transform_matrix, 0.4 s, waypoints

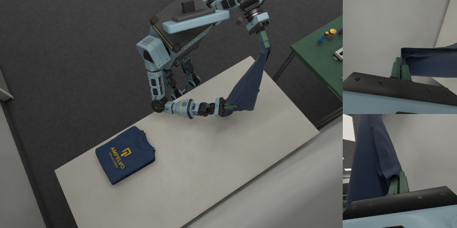R 604 -112 353, 63 52 57, 63 -78 1, 3. L 567 -5 770, 87 -32 -38, -35 13 -93, 3. Base. Camera 804 -687 1623, -30 20 -93, 66 75 -5
right matrix: -0.449 0.631 0.632 0.604 -0.356 -0.776 0.521 -0.112 0.819 0.009 0.573 0.353; gripper: 0.003
left matrix: -0.345 -0.353 0.870 0.567 -0.939 0.134 -0.318 -0.005 -0.004 -0.926 -0.378 0.770; gripper: 0.003
base: 0.000 0.000 0.000

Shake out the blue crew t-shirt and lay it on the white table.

right matrix: -0.483 0.563 0.671 0.591 -0.169 -0.811 0.560 -0.154 0.859 0.157 0.487 0.383; gripper: 0.000
left matrix: -0.375 -0.354 0.857 0.572 -0.927 0.143 -0.347 0.014 0.001 -0.924 -0.381 0.776; gripper: 0.000
